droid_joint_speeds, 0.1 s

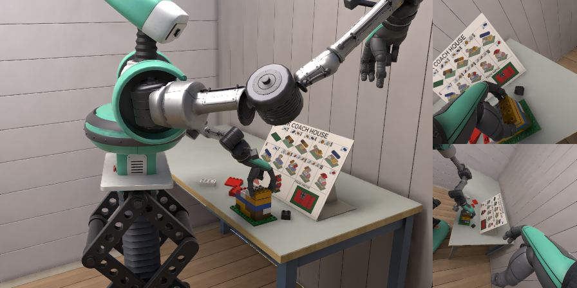R joints 99 43 -47 56 101 -111 -50, 524 -308 1287, 0 1 -100, 27 96 1, 77, tips 15 1 124, 24 93 125, 6 92 125, -10 40 66, -22 39 59. L joints 41 33 -74 122 8 -100 90, 376 53 867, 0 -1 -100, -96 -29 0, 58, tips 15 -12 124, 24 -84 126, 7 -84 125, -10 -43 56, -22 -42 51. Torso joints 315. Base. Camera -20 -1161 1426, 19 94 -30, 98 -20 -1

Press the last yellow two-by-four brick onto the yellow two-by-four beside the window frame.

[0.00, 0.00, 0.00, 0.00, 0.00, 0.00, 0.00, 0.20, 0.000, 0.000, 0.000, 0.000, 0.000, 0.000, 0.000, 0.000, 0.000, 0.000, 0.000, 0.000, 0.000, 0.000, 0.000, -0.02, 0.00, -0.02, -0.04, -0.03, 0.05, 0.01, 0.56, 0.000, 0.000, 0.000, 0.000, 0.000, 0.000, 0.000, 0.000, 0.000, 0.000, 0.000, 0.000, 0.000, 0.000, 0.000, 0.000, 0.000, 0.000, 0.00]
